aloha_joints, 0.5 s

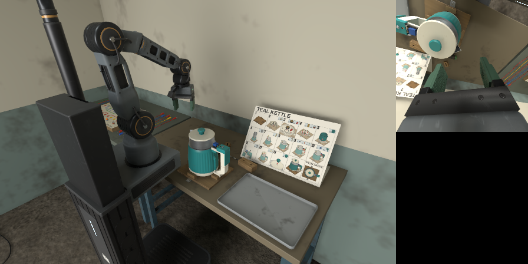R joints 6 -15 137 0 58 150, 319 -28 354, 1 0 -100, -40 92 -1, 69. Torso joints 590. Base. Camera -402 -687 736, 68 56 -47, 61 -79 -6
[0.107, -0.268, 2.384, 0.000, 1.015, 2.619, 0.73, 0.590, 0.000, 0.000, 0.000]

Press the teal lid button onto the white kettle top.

[0.069, -0.267, 2.402, 0.011, 1.004, 2.652, 0.85, 0.590, 0.000, 0.000, 0.001]
